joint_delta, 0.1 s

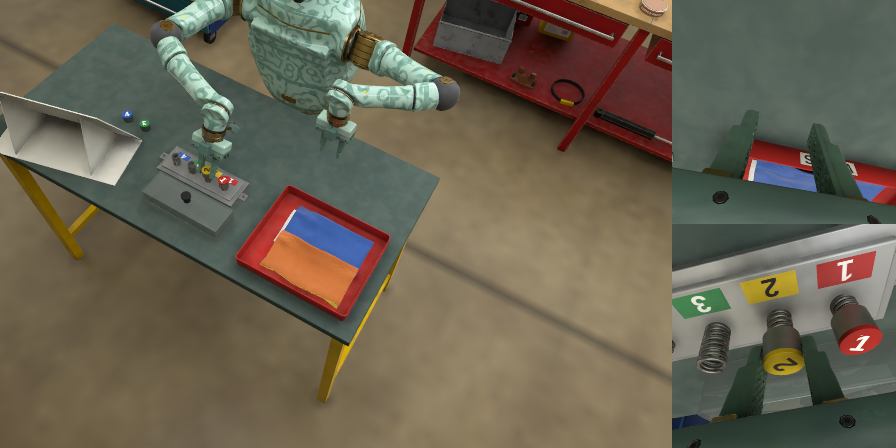R joints 109 12 -104 84 98 -84 102, 620 -28 912, 43 -1 -90, 2 100 0, 31. L joints 137 70 -115 136 127 -101 94, 398 282 978, 15 -1 -99, 0 100 -1, 44. Torso joints 244. Base. Camera 1377 665 2271, -49 -16 -85, -45 89 9

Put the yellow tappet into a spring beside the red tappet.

R494499498500492504502494 B500500500
